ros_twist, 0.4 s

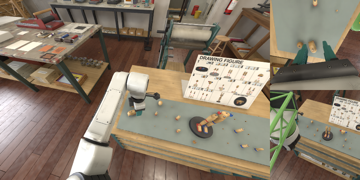R 758 176 934, 0 0 -100, -98 -20 0, 48. Base. Camera 517 194 1422, 62 -1 -79, -1 -100 0

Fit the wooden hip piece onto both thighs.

twist: {linear: {x: 0.017, y: 0.073, z: -0.057}, angular: {x: -0.01, y: 0.00, z: 0.22}}
gripper: {position: 0.048}
cmd_vel: {linear: {x: 0.000, y: 0.000}, angular: {z: 0.000}}
